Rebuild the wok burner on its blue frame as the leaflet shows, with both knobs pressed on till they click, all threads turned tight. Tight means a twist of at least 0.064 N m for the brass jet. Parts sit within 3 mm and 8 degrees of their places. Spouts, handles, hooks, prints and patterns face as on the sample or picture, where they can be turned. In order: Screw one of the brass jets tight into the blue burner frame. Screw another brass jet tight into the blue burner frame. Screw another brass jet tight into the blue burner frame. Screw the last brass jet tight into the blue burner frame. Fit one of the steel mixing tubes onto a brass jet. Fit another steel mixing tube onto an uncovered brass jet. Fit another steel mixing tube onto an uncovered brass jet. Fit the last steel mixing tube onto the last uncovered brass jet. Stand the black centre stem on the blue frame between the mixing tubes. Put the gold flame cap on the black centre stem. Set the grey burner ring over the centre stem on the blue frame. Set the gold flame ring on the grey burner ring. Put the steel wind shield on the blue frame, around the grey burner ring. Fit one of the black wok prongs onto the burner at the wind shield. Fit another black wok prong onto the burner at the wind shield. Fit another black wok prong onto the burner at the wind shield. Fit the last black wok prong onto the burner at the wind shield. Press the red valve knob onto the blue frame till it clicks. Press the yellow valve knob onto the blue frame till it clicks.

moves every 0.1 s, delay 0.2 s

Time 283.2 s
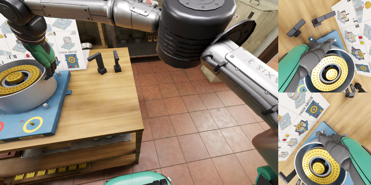C551 R407561332411545498540583538016t568588587i530616617m505623624r480618618l457599602e520520297 L373562318574544551554416493017t568412586i530384617m506376624r481383618l457401603e375545212 E490542

Rm499490504r502474507 Lm497514505
hold
Rm498491504r502475507 Lm497513505
R490499493i500505497m498498501r501482506l499504498 L510501503i501494497m497506503r500513505l499495497
R495500496i501510495m498506498r500489505l498508496 L505502502i501490495m496499500r500507503l498492495
R502502500m498508497r499491504 L498503500m496497499r499505502l498493496
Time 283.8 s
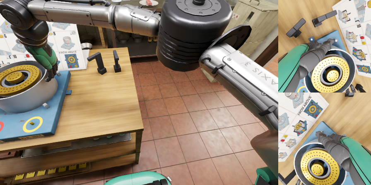C551 R407563332411545498541583538015t568588587i530616617m506622625r481616619l457599602e520522298 L373564318574544552555417493016t568412586i530384617m506377624r481384619l457401603e375546212 E490542

R509503503m498508496r499492503 L491504499m497496498r499503501
R513502506m501506496r499496502 L486503497m499495498r499500500
R513495506m501504497r499502499 L487496497m502493496r499495498
R511489504r499511495 L490488496m503494496r499490495
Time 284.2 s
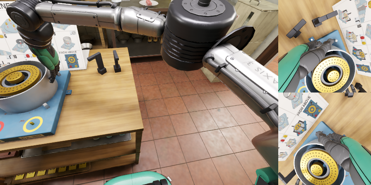C551 R409563332409542497538585538024t568588587i531626612m504630622r481612621l455606598e524523300 L371564317575541551552415492023t568412586i531375613m503374623r481386620l455393598e375547213 E490542

R509485500m501501499r499513493 L493485496r500490495
R507487499r500511494 L494487495r500493496
R504492499 L496492497
hold
